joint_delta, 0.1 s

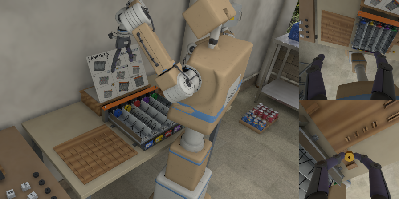R joints 65 73 -100 101 -58 -13 -109, 268 -471 120, 0 0 -100, -72 -69 0, 19, tips 0 -18 145, 0 18 146. L joints 136 3 -116 81 -76 49 -107, 394 111 495, 0 0 -100, 0 -100 0, 126, tips 0 75 146, 0 -74 147. Torso joints 718. Base. Camera -305 1108 1105, 39 -74 -55, -85 -52 9

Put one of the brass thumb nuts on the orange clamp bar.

R556423488424465533361486t500513495i500478491 L499501501502500498502500 T501 B500500500
